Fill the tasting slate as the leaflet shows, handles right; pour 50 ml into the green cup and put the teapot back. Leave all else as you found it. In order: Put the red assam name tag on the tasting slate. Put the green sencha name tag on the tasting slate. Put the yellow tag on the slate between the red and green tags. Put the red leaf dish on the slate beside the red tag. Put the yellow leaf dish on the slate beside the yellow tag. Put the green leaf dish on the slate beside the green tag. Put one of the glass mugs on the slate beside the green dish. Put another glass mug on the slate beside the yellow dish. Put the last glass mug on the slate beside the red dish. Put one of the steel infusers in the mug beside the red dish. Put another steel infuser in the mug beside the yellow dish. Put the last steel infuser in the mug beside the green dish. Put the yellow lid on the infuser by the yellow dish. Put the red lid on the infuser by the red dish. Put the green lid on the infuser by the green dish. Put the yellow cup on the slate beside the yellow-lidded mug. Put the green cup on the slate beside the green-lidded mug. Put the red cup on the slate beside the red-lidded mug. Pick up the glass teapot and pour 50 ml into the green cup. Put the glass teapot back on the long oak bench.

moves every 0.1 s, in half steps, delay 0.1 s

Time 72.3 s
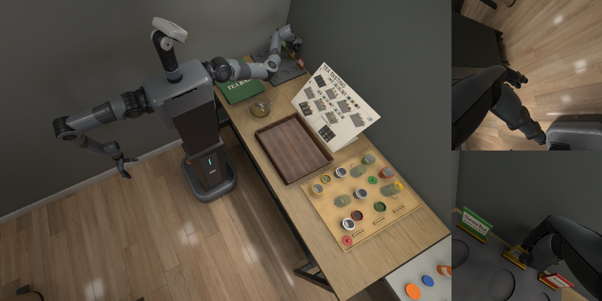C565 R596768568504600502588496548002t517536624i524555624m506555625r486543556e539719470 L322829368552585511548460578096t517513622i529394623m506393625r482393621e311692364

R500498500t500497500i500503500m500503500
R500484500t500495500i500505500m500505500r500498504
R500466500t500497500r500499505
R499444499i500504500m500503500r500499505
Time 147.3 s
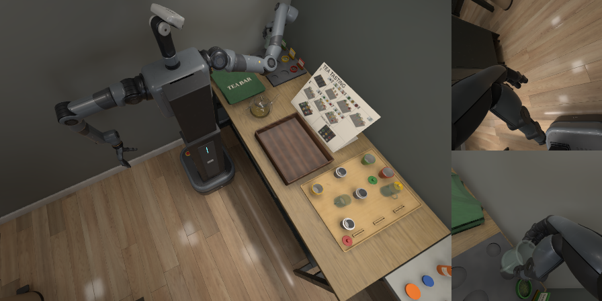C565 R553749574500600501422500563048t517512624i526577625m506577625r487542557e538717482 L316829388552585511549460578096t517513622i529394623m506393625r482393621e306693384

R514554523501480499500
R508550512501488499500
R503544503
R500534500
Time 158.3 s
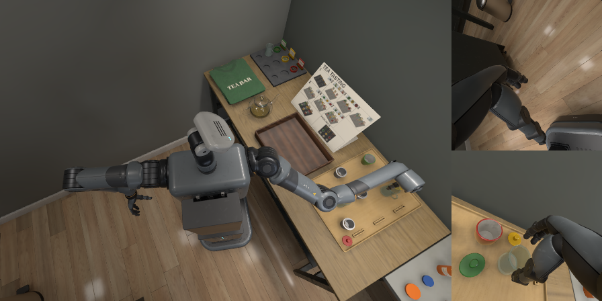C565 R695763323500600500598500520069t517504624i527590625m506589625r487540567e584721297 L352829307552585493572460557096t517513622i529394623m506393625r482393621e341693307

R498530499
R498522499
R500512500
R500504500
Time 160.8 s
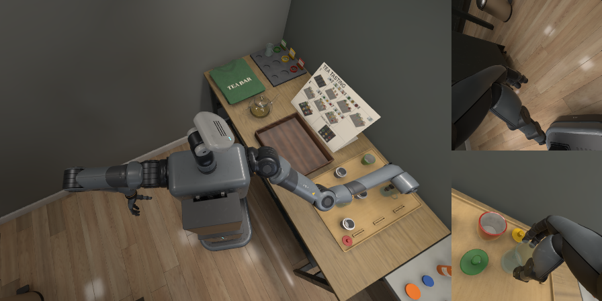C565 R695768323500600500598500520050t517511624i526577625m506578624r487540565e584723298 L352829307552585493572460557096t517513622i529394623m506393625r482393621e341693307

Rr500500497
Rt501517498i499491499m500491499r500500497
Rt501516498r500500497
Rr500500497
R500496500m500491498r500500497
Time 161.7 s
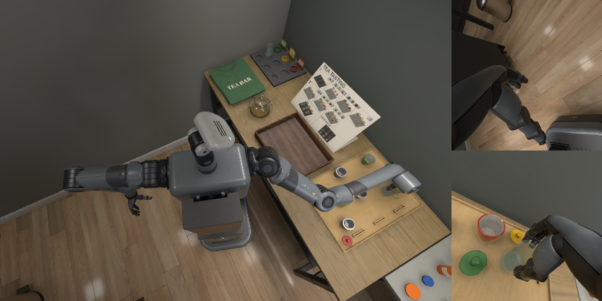C565 R695763323500600500598500520049t516512623i526577625m506577625r487541558e583722296 L352829307552585493572460557096t517513622i529394623m506393625r482393621e341693307

R448432518500502500500r500501499
R425442525
R410450531500502500500e456518451
R406454531500504500500
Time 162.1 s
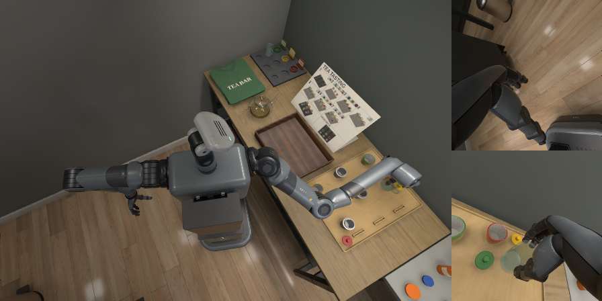C565 R682749327501600499598499519049t516512623i526577625m506577625r487542557e576725286 L352829307552585493572460557096t517513622i529394623m506393625r482393621e341693307

R405458533
R405458533501502503500
R407458533501502503500
R407458533501504503500
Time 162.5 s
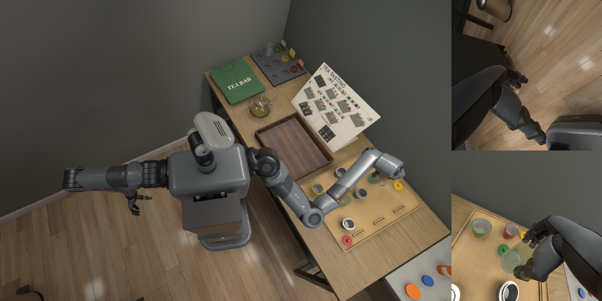C565 R662740334501600500599499517049t516512623i526577625m506577625r487542557e568728280 L352829307552585493572460557096t517513622i529394623m506393625r482393621e341693307

R405458533
R407458533499502502500e486500488
R416462529499502502500
R427466526
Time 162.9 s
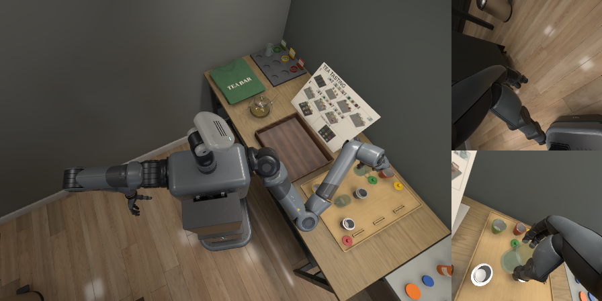C565 R642731340502600499599498515049t516512623i526577625m506577625r487542557e564729278 L352829307552585493572460557096t517513622i529394623m506393625r482393621e341693307

R445476519501502503500
R464484513
R483492507
hold
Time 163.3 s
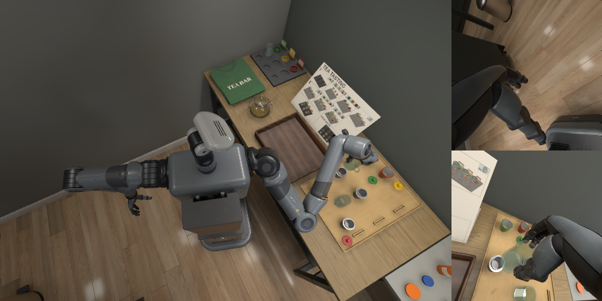C565 R631726344501600500599499514049t516512623i526577625m506577625r487542557e564730278 L352829307552585493572460557096t517513622i529394623m506393625r482393621e341693307

R500500500499500502500
R500500500
hold
B504500502
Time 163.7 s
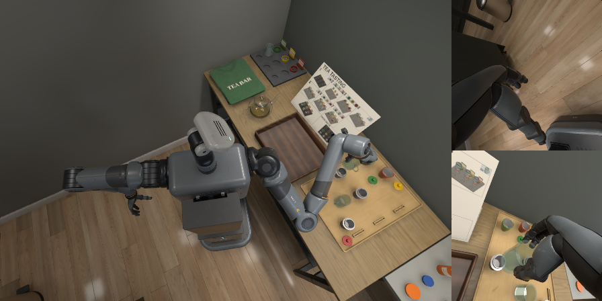C565 R631726344500600499599500514049t516512623i526577625m506577625r487542557e564730278 L352829307552585493572460557096t517513622i529394623m506393625r482393621e341693307

B512500506
B521500511
B529500515
B537501519
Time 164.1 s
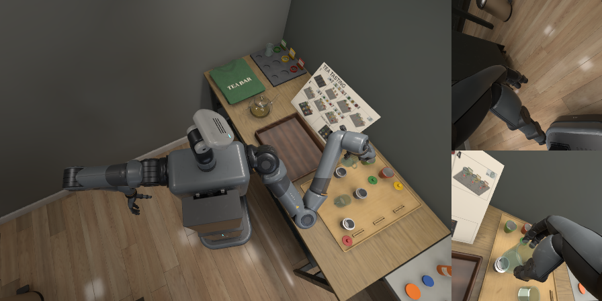C565 R629726352500600500599500516049t516512623i526577625m506577625r487542557e564730289 L351829311553585494571460558096t517513622i529394623m506393625r482393621e340693311

B544501522
R498500503 B551501524
B557501526
L499500502 B562502530
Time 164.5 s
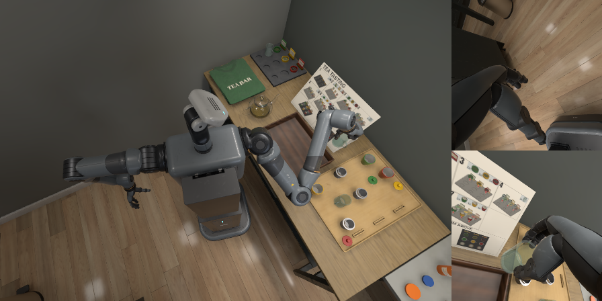C565 R622726383500600500597500522049t516512623i526577625m506577625r487542557e560730316 L347829322553585498567460563096t517513622i529394623m506393625r482393621e336693323

Rt502517498r500501499 B566502532
R498498503 B568502532
B570502532
B571502534
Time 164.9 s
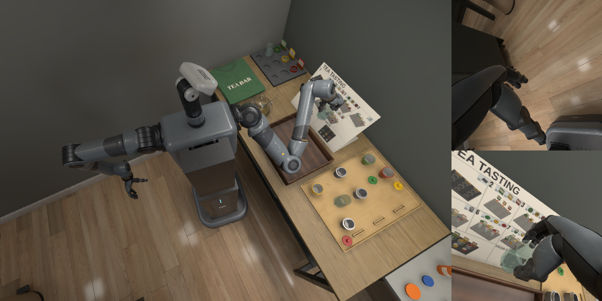C565 R608726425500600499595500532049t517512624i526577625m506577625r486543556e553730353 L340829338553585502561460569096t517513622i529394623m506393625r482393621e329693338

B571502534
B570502533
B568502532
B564502530
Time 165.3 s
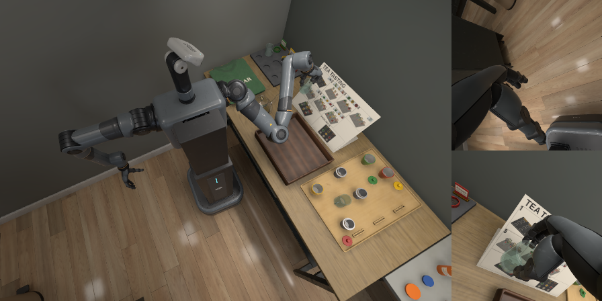C565 R588727468500600499591500541049t517512624i526577625m506577625r486543556e541730391 L331829355552585508553460575096t517513622i529394623m506393625r482393621e320693353

B559502528
B554502525
B548501522
B541501518
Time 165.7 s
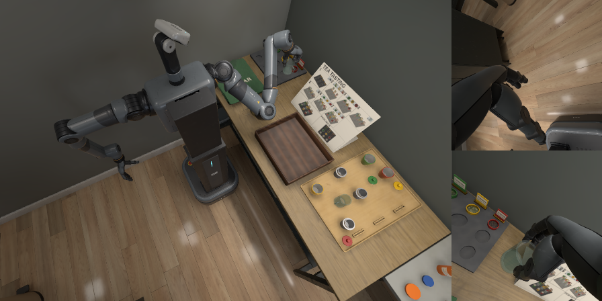C565 R569726502500600499587500549049t517512624i526577625m506577625r486543556e530730419 L322829367552585512547460579096t517513622i529394623m506393625r482393621e312693364

R503498495 B533501515
B525501512
B517501507
B509500502
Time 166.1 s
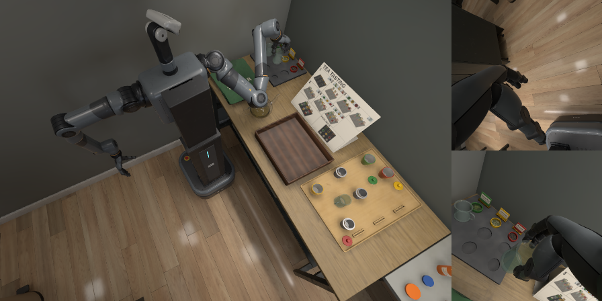C565 R558726519501600499585500552049t517512624i526577625m506577625r486543556e523730432 L317829374551585514543460581096t517513622i529394623m506393625r482393621e307693369

L502500499
hold
hold
hold
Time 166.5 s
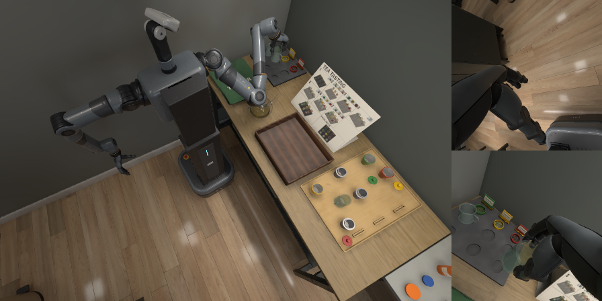C565 R558726519500600499585500552049t517512624i526577625m506577625r486543556e523730433 L317829375551585514543460581096t517513622i529394623m506393625r482393621e307693370

L498500501
R498500501
hold
hold
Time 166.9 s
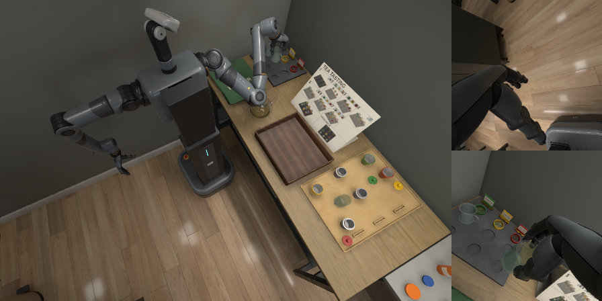C565 R557726520500600499585500552049t517512624i526577625m506577625r486543556e523730433 L317829375551585514543460581096t517513622i529394623m506393625r482393621e307693370

hold
R498482501
R501466507
R509466529500502500500
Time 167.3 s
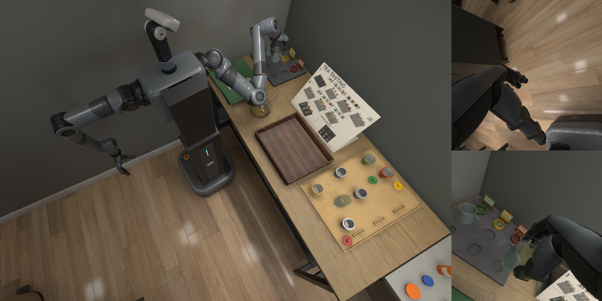C565 R557724520500600500585500552049t517512624i526577625m506577625r486543556e524728435 L317829374551585515543460581096t517513622i529394623m506393625r482393621e307693370

R516480554499504498500
R523516575499504498500
R525550583499504498500
R525568583500504497500
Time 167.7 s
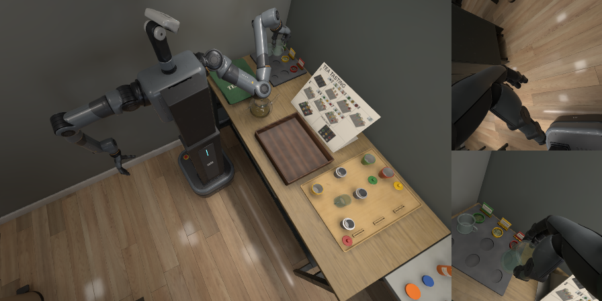C565 R561723532501600499586500550049t517512624i526577625m506577625r486543556e530725446 L317829374551585515543460581096t517513622i529394623m506393625r482393621e307693370

R524570579500504497500e507498541
R521572566500504497500e505500535
R516572551e500506526
R509564536502502499500
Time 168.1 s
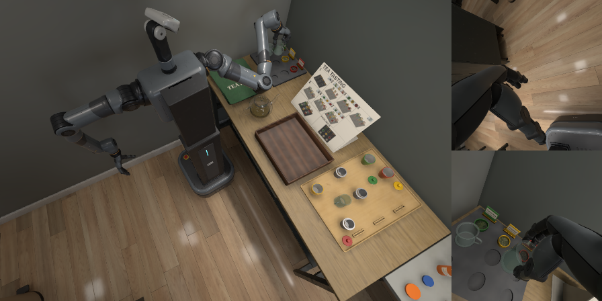C565 R566738548502600497588500548049t517512624i526577625m506577625r486543556e531725454 L317829374551585515543460581096t517513622i529394623m506393625r482393621e307693370

R505554525
R504552517
R505554512
R504554507
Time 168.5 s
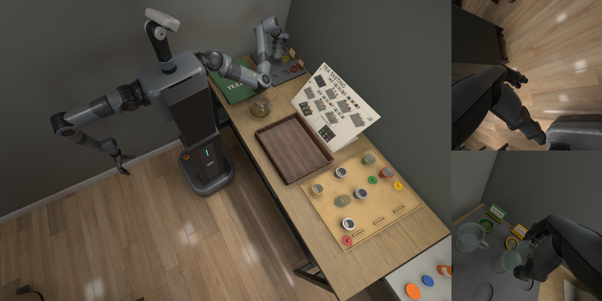C565 R567750553502600498588499547049t517512624i526577625m506577625r486543556e530728456 L317829374551585514543460581096t517513622i529394623m506393625r482393621e307693370

R501552504
R500546503e493508495
R500536500
R500520497
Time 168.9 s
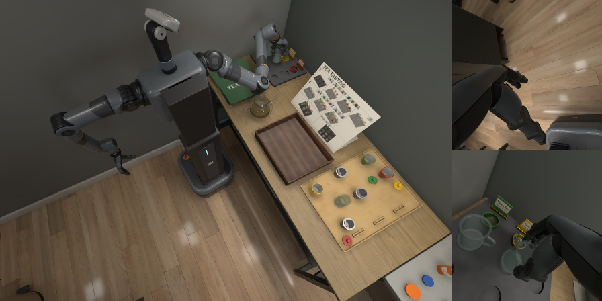C565 R567761555502600498588499547049t517512624i526577625m506577625r486543556e528730455 L317829374551585514543460581096t517513622i529394623m506393625r482393621e307693370

hold
R500500500
hold
R500500500
R504508499
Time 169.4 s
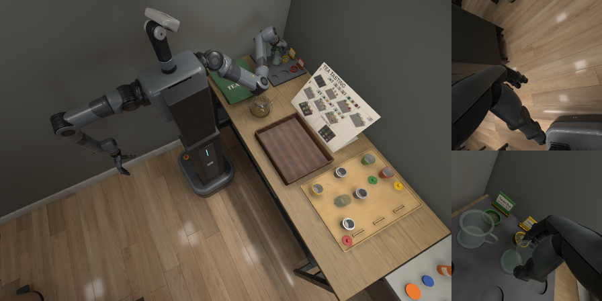C565 R567763555502600498588499547049t517512624i526577625m506577625r486543556e528731455 L317829374551585514543460581096t517513622i529394623m506393625r482393621e307693370

R506516498498500501500
R504518499
R500516500
R500510500
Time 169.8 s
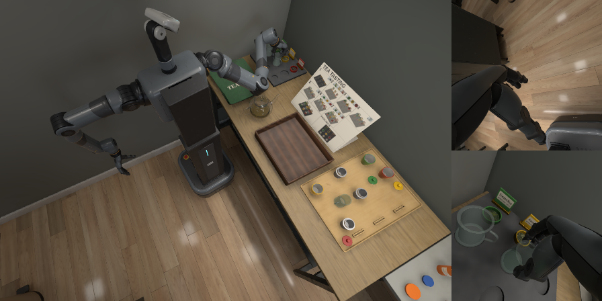C565 R568766554501600497588500547049t517512624i526577625m506577625r486543556e527732455 L317829374551585514543460581096t517513622i529394623m506393625r482393621e307693370

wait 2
Rt501513499i500493499m500494499
Rt500504500i500498500m500498500
Rt500499500i500501500m500501500
Rt500499500i500501500m500501500
Rt500499500i500502500m500502500
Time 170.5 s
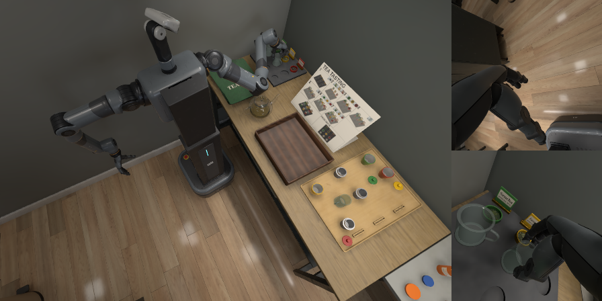C565 R568767554501600498588500547052t517510624i526579625m506579625r486543556e527732455 L317829374551585514543460581096t517513622i529394623m506393625r482393621e307693370

R500498500t500498500i500502500m500502500
R500484500t500495500i501507500m500507500r500499502
R500466500t500492500i501510500m500510500r500499505
R502444499500502500500t500495500r500499505
R506428495t500499500r500499505e517476504
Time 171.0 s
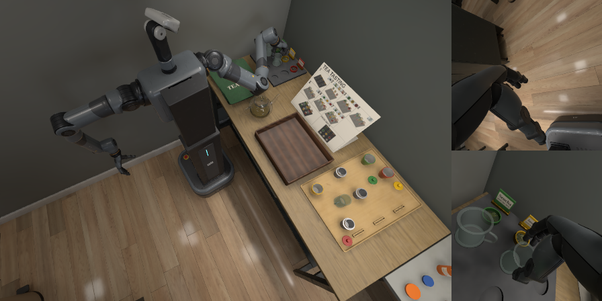C565 R568762554501600498588500547067t517504624i527587625m506588625r487542559e528730455 L317829374551585514543460581096t517513622i529394623m506393625r482393621e307693370

R514418486500504500500r500499505e518472500
R522412477500506500500r500499505e516472500
R533410468500508500500e514474499
R538410464500510500500e514472499
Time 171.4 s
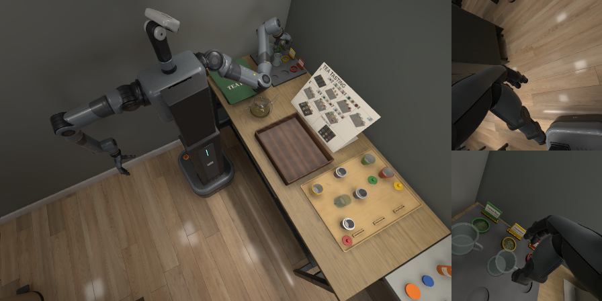C565 R572744550501600498590500543069t517504624i527589625m506590625r487541566e532724455 L317829374551585515543460581096t517513622i529394623m506393625r482393621e307693370

R539410460500512500500e514472501
R539410460500512500500e515468503
R539412460500510500500e515466506
R539412463500510500500e514466507
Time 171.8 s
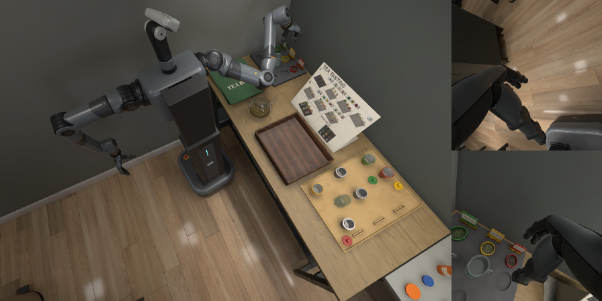C565 R581725542501600498593500536069t517504624i527589625m506590625r487541566e535718455 L317829374551585515543460581096t517513622i529394623m506393625r482393621e307693370

R536422465500510500500e512468508
R530434470500508500500e511470507
R521452478500506500500
R516468484500504500500
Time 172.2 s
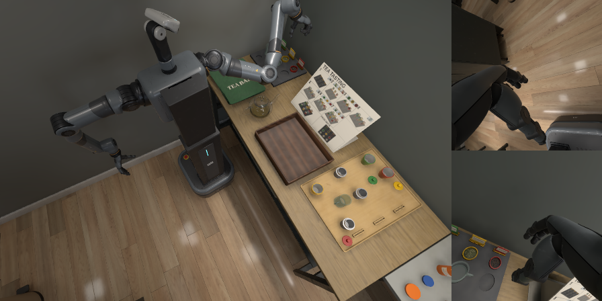C565 R588709535500600499595500530069t517504624i527589625m506590625r487541566e537712457 L317829374551585515543460581096t517513622i529394623m506393625r482393621e307693370

R508484494
R503494497
R500500500
hold
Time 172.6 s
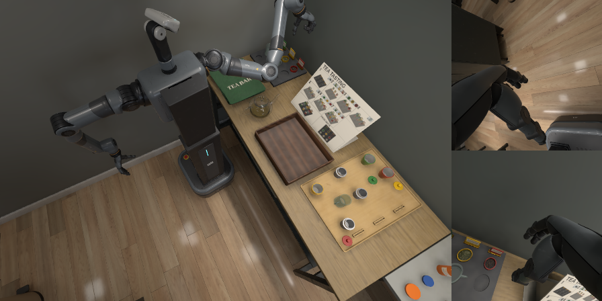C565 R589706533500600499596500529069t517504624i527589625m506590625r487541566e537711457 L317829374551585514543460581096t517513622i529394623m506393625r482393621e307693370

B500500499
B498500494
B493500484
B488500471
R505500493 L502500499 B483501459
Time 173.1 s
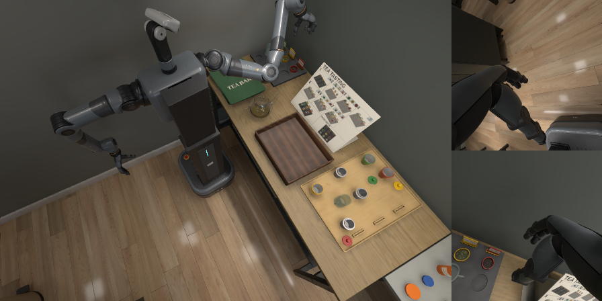C565 R593706528501600498596500526069t517504624i527589625m506590625r487541566e540711451 L316829376551585513545460580096t517513622i529394623m506393625r482393621e306693372

B479501449
R503500494 L501500501 B476501441
B473502435
R500498497 L499500502 B470502428
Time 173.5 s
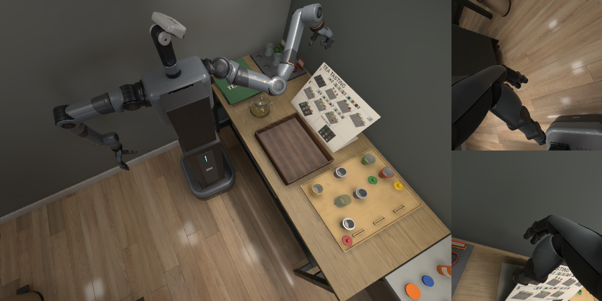C565 R613706492500600499599500511069t517504624i527589625m506590625r487541566e549711422 L316829386553585505557460572096t517513622i529394623m506393625r482393621e305693385

B468502424
B466502422
R499500497500502500500 B466503420
L500500500 B467503420
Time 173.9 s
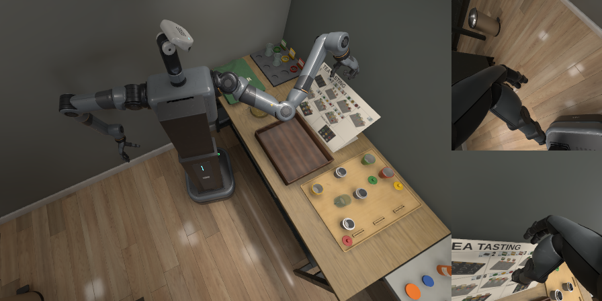C565 R631706435500600499599500488069t517504624i527589625m506590625r487541566e553711381 L318829400552585493572460557096t517513622i529394623m506393625r482393621e307693402

B468502425
B469502431
B472502435
B476502441
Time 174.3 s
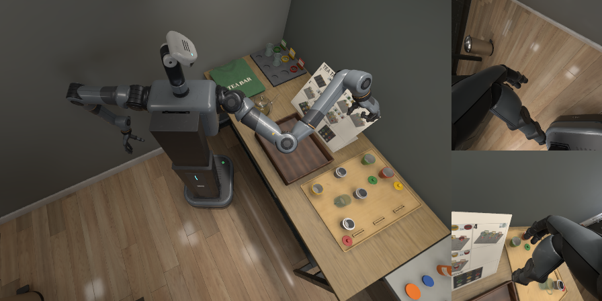C565 R636706377499600499594500466069t517504624i527589625m506590625r487541566e548711343 L323829413549585481583460539096t517513622i529394623m506393625r482393621e312693416

B480501452
R501500506 B483501463
R501498508 L498502500 B488501472
B493501483
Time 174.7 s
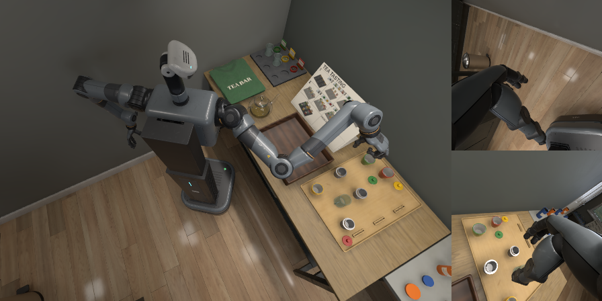C565 R632706341499600499588500453069t517504624i527589625m506590625r487541566e542711323 L327829420546585475588460528096t517513622i529394623m506393625r482393621e317693424

R501500506500498500500 L498500498
hold
hold
hold
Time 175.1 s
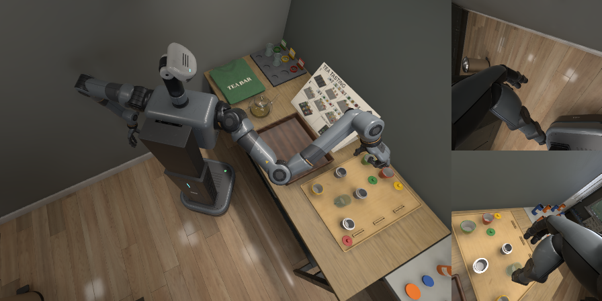C565 R632706338499600499588500452069t517504624i527589625m506590625r487541566e541711322 L327829421546585474588460526096t517513622i529394623m506393625r482393621e317693424

hold
R499516488500502500500 B500500500
R500534478500504500500
R499554464500506500500
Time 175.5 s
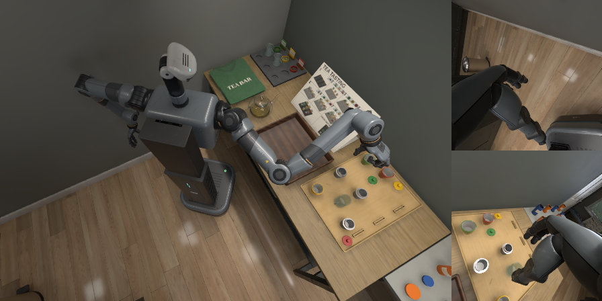C565 R632709336499600499587500451069t517504624i527589625m506590625r487541566e540712321 L327829420546585474588460526096t517513622i529394623m506393625r482393621e317693424

R500570452500508500500
R499584444500510500500
R498592438500512498500e459536486
R498596436500512498500e459532488
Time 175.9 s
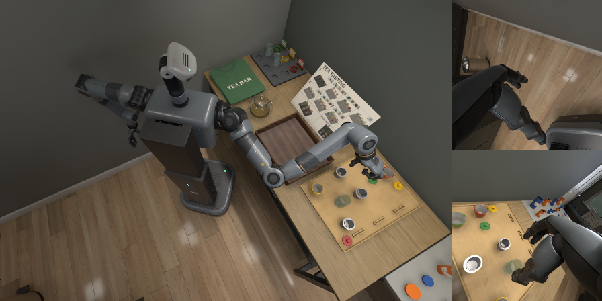C565 R632724326499600499584500446069t517504624i527589625m506590625r487541566e532720319 L327829420546585474588460526096t517513622i529394623m506393625r482393621e317693424

R498594436500510500500
R497592440500510500500
R499590444500510498500
R500580458500508498500
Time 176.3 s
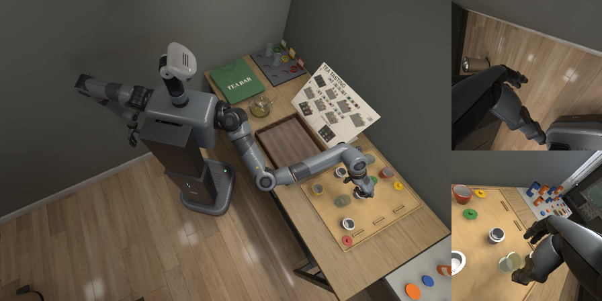C565 R632745313499600500579500439069t517504624i527589625m506590625r487541566e525726318 L327829421546585474588460526096t517513622i529394623m506393625r482393621e317693424

R498570474
R499554488500502500500
R498540496
R498522498
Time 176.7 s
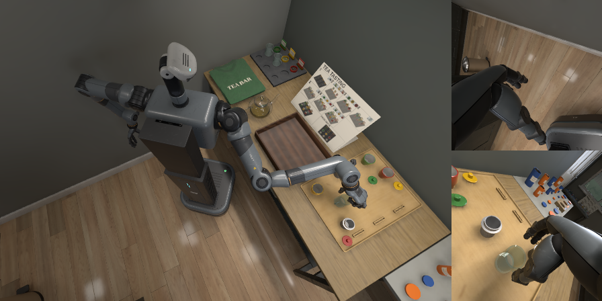C565 R632758308499600500578501437069t517504624i527589625m506590625r487541566e523730320 L327829421546585474588460526096t517513622i529394623m506393625r482393621e317693424

hold
hold
hold
R506516503
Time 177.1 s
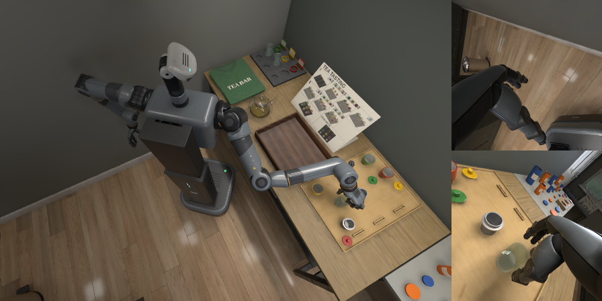C565 R632760307500600500577500437069t517504624i527589625m506590625r487541566e523731320 L327829421546585474588460526096t517513622i529394623m506393625r482393621e317693424

R510532501
R508538501e502506504
R504532500e496506502
R500520498e496504502
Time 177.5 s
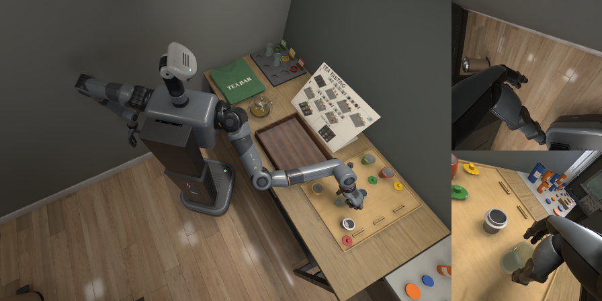C565 R633767308499600500577500437069t517504624i527589625m506590625r487541566e523732321 L327829420546585474588460526096t517513622i529394623m506393625r482393621e317693424

hold
hold
hold
Rt500502500i500498500m500497500
Rt500505500i500495500m500495500
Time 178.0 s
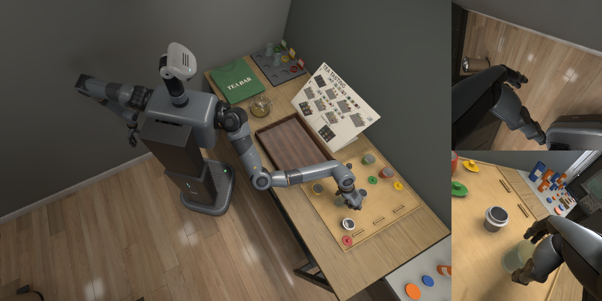C565 R633768308500600500577500437068t517504624i527589625m506589625r487541566e523732321 L327829421546585474588460526096t517513622i529394623m506393625r482393621e317693424

hold
Rt500504500i500495500m500495500
Rt500504500i500495500m500495500
Rt500504500i500495500m500495500
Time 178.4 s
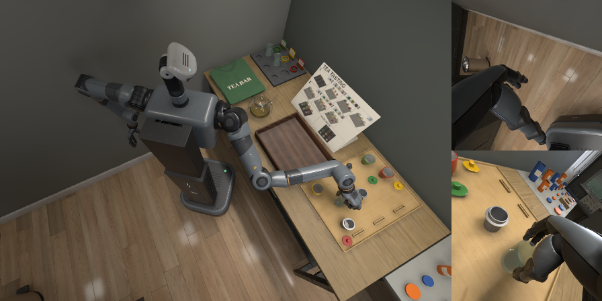C565 R633768308500600500577500437056t517510624i527582625m506583625r487541566e523732321 L327829421546585474588460526096t517513622i529394623m506393625r482393621e317693424

Rt500504500i500495500m500494500
Rt500504500i500495500m500494500
Rt500499500i500499500m500499500
Rt500506500i500498500m500498499r500500499
Rt501513499i500496499m500495498r500500497
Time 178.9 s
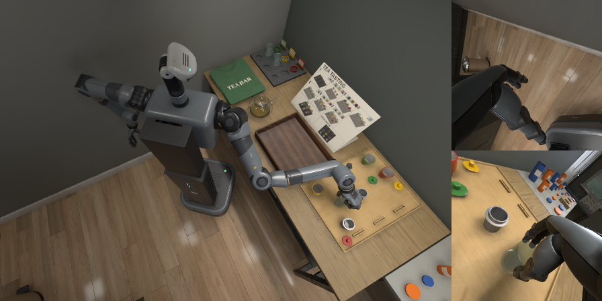C565 R633768308500600500577500437051t517511624i526579625m506579625r487541566e523732321 L327829421546585474588460526096t517513622i529394623m506393625r482393621e317693424

Rt501518498i500493499m500492498
Rt501516498r500500497
Rt501517498i499491499m500491498r500500497
Rr500500497
Rr500500497
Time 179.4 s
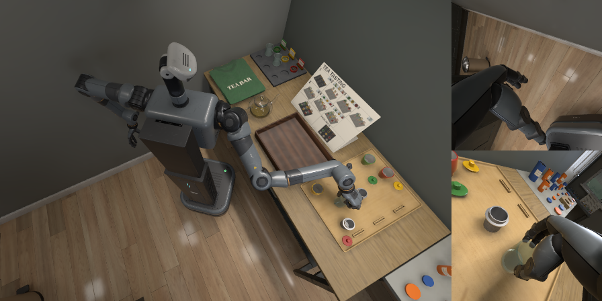C565 R633768308500600500577500437048t517513624i526578625m506578625r487541562e523732321 L327829421546585474588460526096t517513622i529394623m506393625r482393621e317693424

hold
R500496502r500501497
R500482502
R500462502
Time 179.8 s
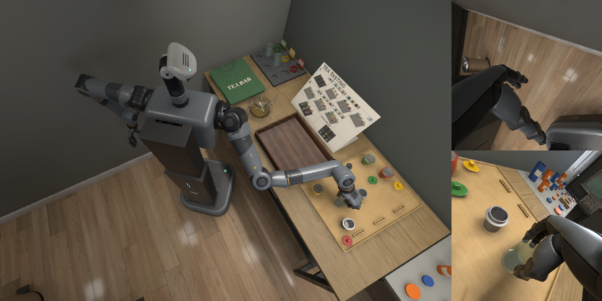C565 R633768308500600500577500437048t517513624i526578625m506578625r487541558e523732321 L327829421546585474588460526096t517513622i529394623m506393625r482393621e317693424

R497438508r500501499
R492424519500496500500
R486422541500490500500
R478430562500486500500
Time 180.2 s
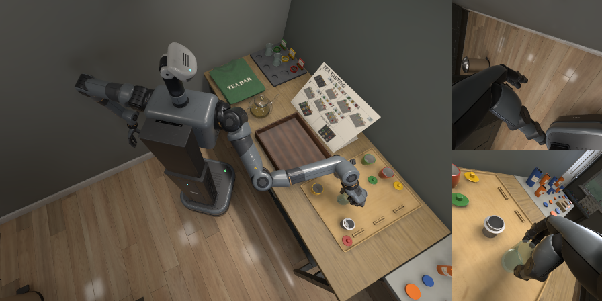C565 R632754311500600500579500438048t517513624i526578625m506578625r486542557e524729319 L327829421546585474588460526096t517513622i529394623m506393625r482393621e317693424

R471450584500482500500e489498493
R467470598500478500500e486506497
R465484605502476502500e488512501
R462490609502476502500e492514505
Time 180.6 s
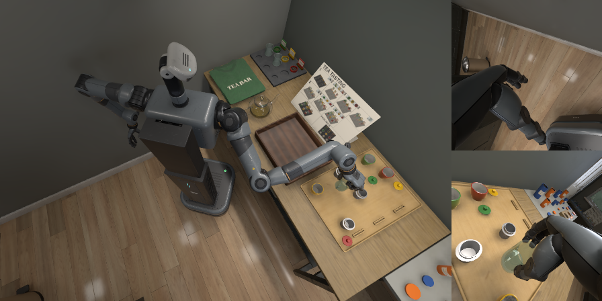C565 R625744329501600499587499450048t517513624i526578625m506578625r486542557e521730318 L327829421546585474588460526096t517513622i529394623m506393625r482393621e317693424

R462494609502476502500e495512508
R464492607502476502500
R462492609500476502500
R462492609500476500500
